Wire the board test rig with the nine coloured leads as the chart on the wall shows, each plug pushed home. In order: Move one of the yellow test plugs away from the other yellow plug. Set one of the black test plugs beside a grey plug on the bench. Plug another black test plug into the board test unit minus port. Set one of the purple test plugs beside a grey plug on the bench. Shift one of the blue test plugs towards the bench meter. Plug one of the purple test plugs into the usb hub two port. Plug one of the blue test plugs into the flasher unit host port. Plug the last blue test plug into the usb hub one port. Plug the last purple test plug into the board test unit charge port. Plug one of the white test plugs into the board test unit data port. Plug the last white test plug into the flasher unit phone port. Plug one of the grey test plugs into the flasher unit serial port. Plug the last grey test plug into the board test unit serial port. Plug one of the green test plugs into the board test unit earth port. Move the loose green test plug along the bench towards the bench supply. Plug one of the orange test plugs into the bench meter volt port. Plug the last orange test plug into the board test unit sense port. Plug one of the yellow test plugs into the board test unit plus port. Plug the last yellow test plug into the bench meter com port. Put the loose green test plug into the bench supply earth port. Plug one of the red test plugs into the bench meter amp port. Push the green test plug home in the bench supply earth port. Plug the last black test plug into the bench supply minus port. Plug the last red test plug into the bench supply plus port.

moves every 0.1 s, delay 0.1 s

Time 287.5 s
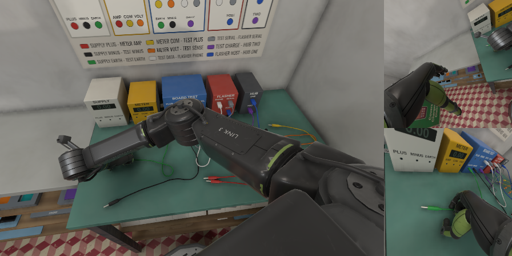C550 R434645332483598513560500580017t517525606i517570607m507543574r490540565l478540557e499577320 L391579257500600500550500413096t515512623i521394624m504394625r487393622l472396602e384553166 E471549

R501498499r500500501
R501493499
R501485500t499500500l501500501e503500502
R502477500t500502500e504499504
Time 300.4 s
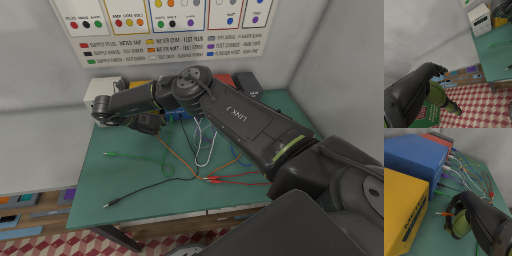C550 R463635364499594533600500502000t514535607i520554608m506545562r490543556l478541551e504561328 L391578257500600500550500413096t515512623i521394624m504394625r487393622l472396602e384553166 E471550

R502499500
hold
hold
R501500503503503500500
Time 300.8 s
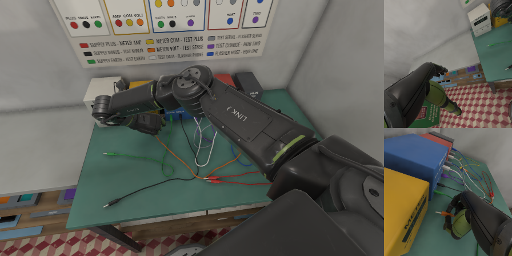C550 R463635364499594533600500502000t515535607i519554608m506545562r490543556l478541551e504561328 L391578257500600500550500413096t515512623i521394624m504394625r487393622l472396602e384553166 E471550

R501501506506506500500
R500502507508506500500e492513492
R500501508508505500500e494514492
R501501507504503500500t501508496i501492494e495513494
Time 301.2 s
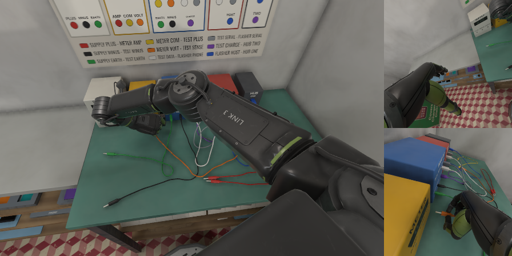C550 R463636366502592540600500496000t515535607i519554608m506545562r490543556l478541551e502565326 L391579257500600500550500413096t515512623i521394624m504394625r487393622l472396602e384553166 E471550

R502499506t501507497i501493495
R501499503
R501498501
hold
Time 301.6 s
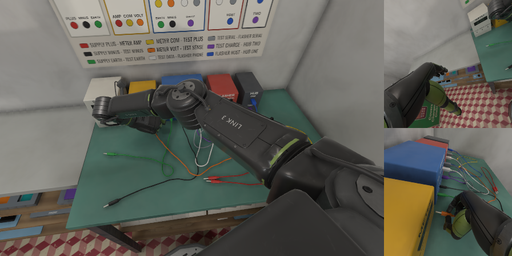C550 R462636369503590543600500493000t515535607i519554608m506545562r490543556l478541551e501568324 L391579257500600500550500413096t515512623i521394624m504394625r487393622l472396602e384553165 E471550

hold
hold
hold
hold
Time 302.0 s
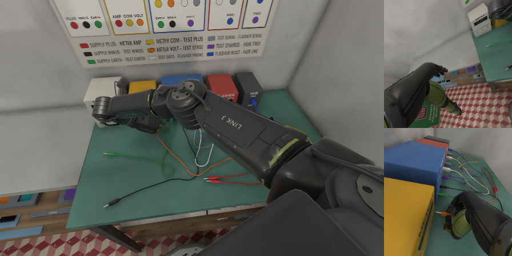C550 R462636369503590543600500493000t514535607i519554608m506545562r490543556l478541551e501568324 L391579257500600500550500413096t515512623i521394624m504394625r487393622l472396602e384553165 E471549

hold
hold
hold
hold
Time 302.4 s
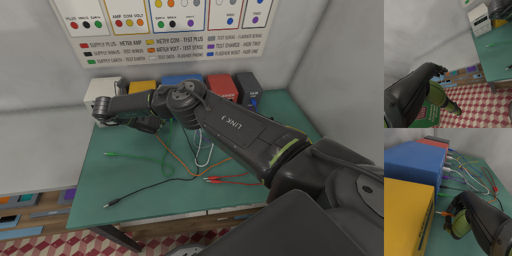C550 R462636369503590543600500493000t514535607i519554608m506545562r490543556l478541551e501568324 L391579257500600500550500413096t515512623i521394624m504394625r487393622l472396602e384553165 E471549

hold
hold
hold
hold
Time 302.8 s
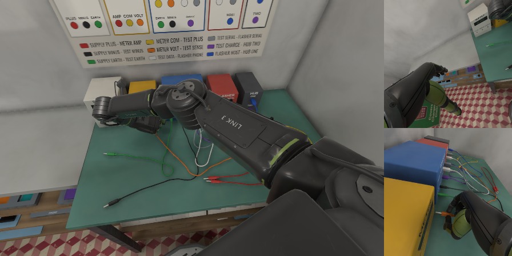C550 R462636369503590543600500493000t514535607i519554608m506545562r490543556l478541551e501568324 L391579257500600500550500413096t515512623i521394624m504394625r487393622l472396602e384553165 E471549

R501499501502500500500
R500500502
R500500503501499501500e499506498
R501499505e500507499
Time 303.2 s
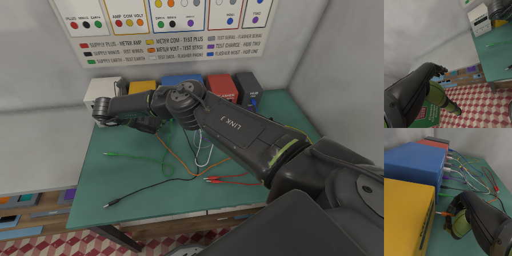C550 R462637370503589545600500493000t514535607i519554608m506545562r490543556l478541551e500568324 L391579257500600500550500413096t515512623i521394624m504394625r487393622l472396602e384553165 E471549

R502497505e498505498
R501496503e497503498
R501496501501500500500e497502498
R501497501t502508496i502492495e498502498
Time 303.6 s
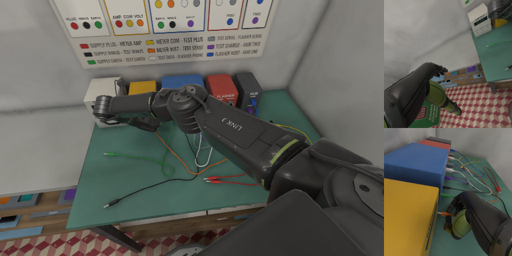C550 R462636372502589545600501494000t514535607i519554608m506545562r490543556l478541551e501570323 L391579257500600500550500413096t515512623i521394624m504394625r487393622l472396602e384553165 E471549

R501497501t502509495i502491494e498501499
R502498501t502510495i502489494
Rt502512494i501489493
Rt503513493i502488492
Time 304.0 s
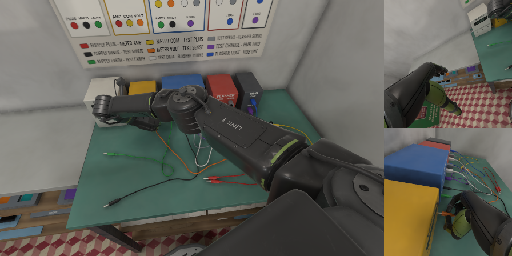C550 R462636372502589545600501494000t514535606i520554608m506545562r490543556l478541551e501571324 L391579257500600500550500413096t515512623i521394624m504394625r487393622l472396602e384553166 E471550

Rt503514492i502486490
R501498500498501500500i503486490
R501497500496501500500
R501497502497501500500
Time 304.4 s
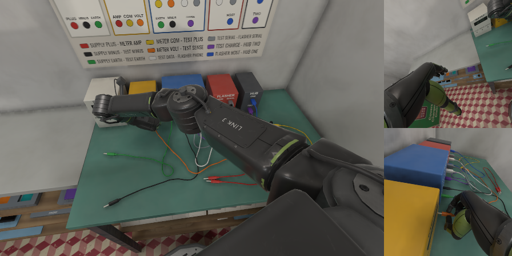C550 R462635372502590544600501493000t513535606i519554608m506545562r490543556l478541551e500570323 L391579257500600500550500413096t515512623i521394624m504394625r487393622l472396602e384553166 E471549

R501498504
R501499505
R501499506
R500499506
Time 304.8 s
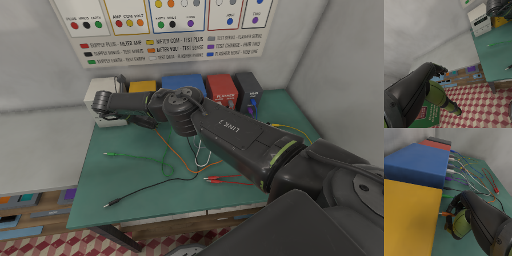C550 R461635374503591542600500492000t513535606i519554608m506545562r490543556l478541551e498571322 L391579257500600500550500413096t515512623i521394624m504394625r487393622l472396602e384553166 E471550

R500498506
R500498507t503513494i503485489
R501499509
R500499509
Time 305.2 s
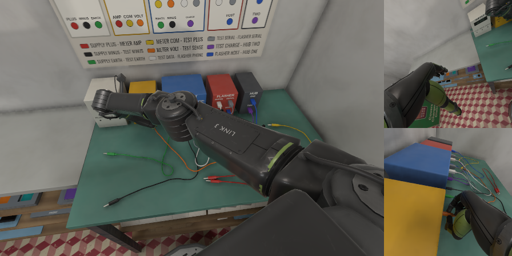C550 R461635375503591542600500492000t511536605i519555608m506545562r490543556l478541551e494571319 L391579258500600500550500413096t515512623i521394624m504394625r487393622l472396602e384553166 E471550

R501498509t505511496e479505476
Re484503481
hold
R501499501e511497515
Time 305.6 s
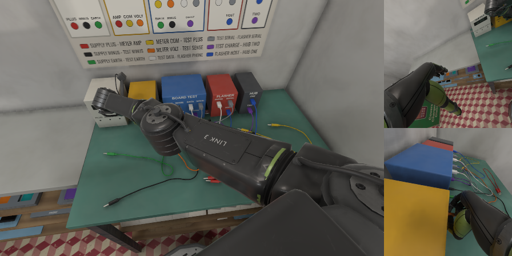C550 R460635377503591542600500492000t509537605i519555608m506545562r490543556l478541551e488573311 L391579258500600500550500413096t515512623i521394624m504394625r487393622l472396602e384553167 E471550

R502498498
R503498497
R503498497
R502498498
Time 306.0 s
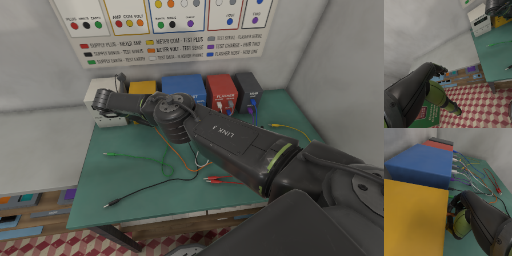C550 R461635376503591542600500492000t510537605i519554608m506545562r490543556l478541551e494571318 L391579258500600500550500413096t515512623i521394624m504394625r487393622l472396602e384553166 E471549

R502498500t505509497i502487490
Rt505508497i502488491
Rt505509496i502487490
Rt505511496i502486489
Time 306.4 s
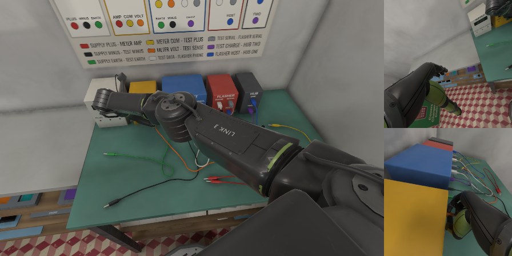C550 R461635376503591542600500492000t511536606i520554608m506545562r490543556l478541551e495571318 L391579257500600500550500413096t515512623i521394624m504394625r487393622l472396602e384553165 E471550

Rt506512495i503485488
Rt505509497i502488492
Rt502503499i501496497
Rt500499500i500501500
Rt500497500i501503500
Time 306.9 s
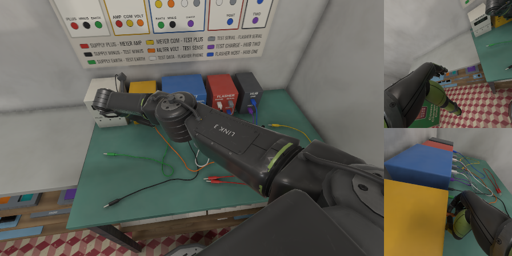C550 R461635376503591542600500492000t510536606i519554608m506545562r490543556l478541551e495571318 L391579257500600500550500413096t515512623i521394624m504394625r487393622l472396602e384553166 E471549

Rt500495500i500505500
Rt504491500i499511499m500499505r500498504l501498502
Rt506492501i499508500m500498507l501498506
Rt506499501i499505500m500499508r500498507l500499504
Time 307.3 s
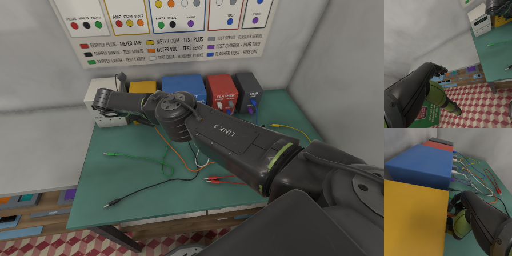C550 R461635376503591542600500492007t511530606i519560608m506545563r490543556l478541551e495571318 L391579257500600500550500413096t515512623i521394624m504394625r487393622l472396602e384553165 E471550

R501498498i499500500m500500507r500500504l500500503
R501493496m500500505r500500502l500500502
R501486493r500500502
R503477487
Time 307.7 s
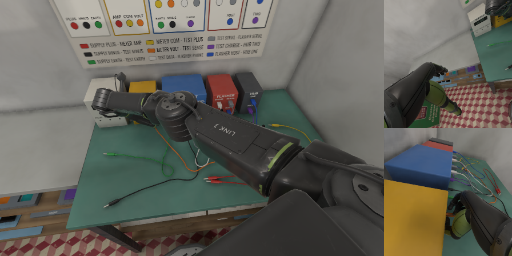C550 R461634376503591542600500493010t517529607i518565608m506544573r490541562l478540556e496571319 L392579257500600500550500413096t515512623i521394624m504394625r487393622l472396602e384553165 E471550

R506470480t501500500m500500501r500500502l501500502
R517470475500501500500r500500502e531475524
R528475473500502500500e534471524
R541486474500504500500r500499501l500500501e535466521
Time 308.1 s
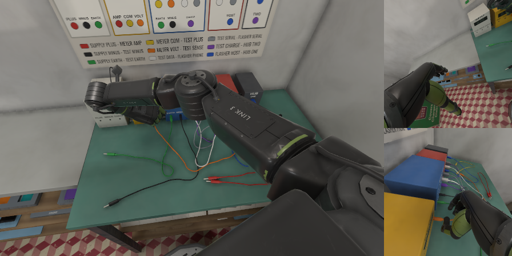C550 R464623368503590543600501492010t518529607i518565608m506543574r490541565l479539559e507562329 L392579257500600500550500413096t515512623i521394624m504394625r487393622l472396602e384553165 E471550

R550496475499505500500e537466517 Le500500500
R554499476499506500500e535465512
R556502477499507499500e536474509
R557502482499507499500e541485508
